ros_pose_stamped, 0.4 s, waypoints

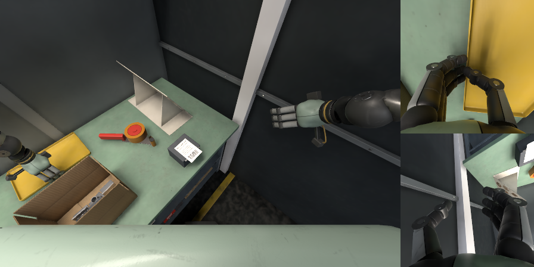R 495 -294 329, 61 24 -75, -33 94 4, 59, tips 0 -40 145, 23 37 146, 0 37 146, -23 38 146. L 396 678 26, -5 -5 -100, 67 74 -7, 0, tips 0 1 140, 23 -9 146, 0 -9 146, -23 -9 146. Base. Head 0 55. Camera 125 0 747, 57 0 -82, 0 -100 0
right_pose: {position: {x: 0.4949, y: -0.2944, z: 0.3290}, orientation: {x: -0.149, y: 0.925, z: 0.077, w: 0.342}}
right_gripper: {position: 0.0591}
right_thumb: {thumb_x: 0.0000, thumb_y: -0.0397, thumb_z: 0.1447}
right_index: {index_x: 0.0230, index_y: 0.0372, index_z: 0.1464}
right_middle: {middle_x: 0.0000, middle_y: 0.0371, middle_z: 0.1462}
right_ring: {ring_x: -0.0230, ring_y: 0.0375, ring_z: 0.1465}
left_pose: {position: {x: 0.3963, y: 0.6782, z: 0.0263}, orientation: {x: -0.358, y: -0.933, z: 0.032, w: 0.016}}
left_gripper: {position: 0.0000}
left_thumb: {thumb_x: 0.0000, thumb_y: 0.0009, thumb_z: 0.1401}
left_index: {index_x: 0.0230, index_y: -0.0089, index_z: 0.1460}
left_middle: {middle_x: 0.0000, middle_y: -0.0091, middle_z: 0.1460}
left_ring: {ring_x: -0.0230, ring_y: -0.0089, ring_z: 0.1462}
base: {forward: 0.0000, left: 0.0000, turn_left: 0.000}
head: {pan: 0.000, tilt: 0.961}

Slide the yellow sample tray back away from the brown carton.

right_pose: {position: {x: 0.4952, y: -0.2939, z: 0.3290}, orientation: {x: -0.149, y: 0.925, z: 0.077, w: 0.342}}
right_gripper: {position: 0.0589}
right_thumb: {thumb_x: 0.0000, thumb_y: -0.0397, thumb_z: 0.1446}
right_index: {index_x: 0.0230, index_y: 0.0375, index_z: 0.1464}
right_middle: {middle_x: 0.0000, middle_y: 0.0373, middle_z: 0.1462}
right_ring: {ring_x: -0.0230, ring_y: 0.0379, ring_z: 0.1471}
left_pose: {position: {x: 0.3976, y: 0.6787, z: 0.0248}, orientation: {x: -0.358, y: -0.933, z: 0.032, w: 0.015}}
left_gripper: {position: 0.0149}
left_thumb: {thumb_x: 0.0000, thumb_y: 0.0179, thumb_z: 0.1428}
left_index: {index_x: 0.0230, index_y: -0.0183, index_z: 0.1461}
left_middle: {middle_x: 0.0000, middle_y: -0.0204, middle_z: 0.1461}
left_ring: {ring_x: -0.0230, ring_y: -0.0183, ring_z: 0.1462}
base: {forward: -0.0001, left: 0.0001, turn_left: 0.000}
